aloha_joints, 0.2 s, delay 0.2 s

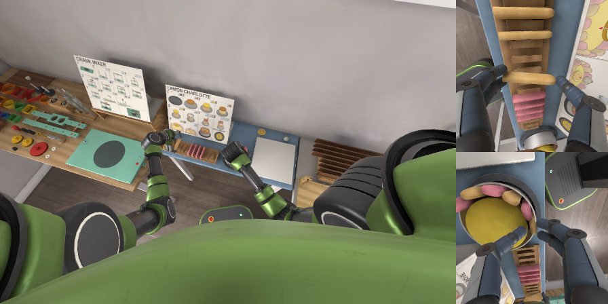R joints -29 -9 108 -28 -77 -126, 417 -86 102, -6 3 -100, -91 40 7, 16, tips 0 -18 145, 12 15 146, -12 16 146. L joints 12 7 81 42 -53 122, 593 245 66, 16 -11 -98, 84 -50 20, 79, tips 0 48 145, 12 -47 147, -12 -49 147. Torso joints 770. Base. Camera 94 -8 933, 41 -6 -91, -14 -99 0
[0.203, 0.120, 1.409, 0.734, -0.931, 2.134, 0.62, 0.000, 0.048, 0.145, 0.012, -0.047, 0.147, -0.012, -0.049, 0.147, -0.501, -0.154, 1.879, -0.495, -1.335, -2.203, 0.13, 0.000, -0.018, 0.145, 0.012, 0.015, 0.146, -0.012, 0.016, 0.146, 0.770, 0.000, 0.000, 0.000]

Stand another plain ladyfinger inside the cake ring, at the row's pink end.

[0.318, -0.067, 1.446, 1.678, -1.270, 1.366, 0.51, 0.000, 0.044, 0.145, 0.012, -0.045, 0.147, -0.012, -0.046, 0.147, -0.526, -0.017, 1.950, -0.365, -1.370, -2.571, 0.25, 0.000, -0.025, 0.145, 0.012, 0.024, 0.147, -0.012, 0.024, 0.146, 0.770, 0.000, 0.000, 0.000]
